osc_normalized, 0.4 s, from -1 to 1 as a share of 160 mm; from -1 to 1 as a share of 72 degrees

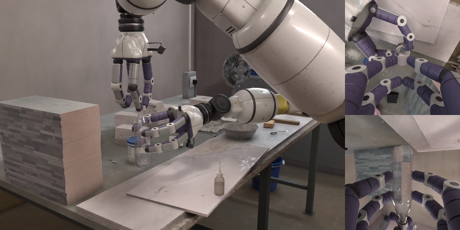R 684 513 131, 6 98 -19, -100 7 0, 45, tips 30 -35 233, 29 35 234, -29 36 234, -29 -36 234. L 708 537 255, 0 1 -100, -58 82 1, 22, tips 30 22 235, 29 -25 235, -29 -12 231, -29 12 231. Camera -329 1158 501, 77 -59 -23, -61 -80 -1

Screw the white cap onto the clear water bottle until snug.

[0.000, 0.000, 0.000, 0.000, 0.000, 0.000, 0.70, 0.000, 0.000, 0.000, 0.000, 0.000, 0.000, 0.000, 0.000, 0.000, 0.000, 0.000, 0.000, 0.004, -0.003, -0.064, 0.000, 0.000, 0.000, 0.93, 0.000, 0.000, 0.000, 0.000, 0.000, 0.000, 0.000, 0.000, 0.000, 0.000, 0.000, 0.000]
